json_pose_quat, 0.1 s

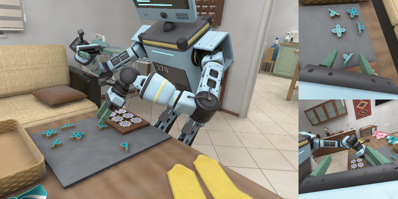R 506 -79 283, -8 99 -7, 100 7 -6, 110. L 614 122 66, 52 -22 -83, -38 -92 1, 65. Base. Camera 975 820 442, -62 -70 -35, -76 65 6
{"right": {"position": [0.506, -0.079, 0.283], "rotation": [0.514, -0.513, -0.521, -0.448], "gripper": 0.110}, "left": {"position": [0.614, 0.122, 0.066], "rotation": [0.063, 0.937, -0.184, 0.289], "gripper": 0.065}, "base": [0.000, 0.000, 0.000]}

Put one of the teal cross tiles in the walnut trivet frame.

{"left": {"position": [0.651, 0.126, 0.065], "rotation": [0.034, 0.952, -0.107, 0.284]}}
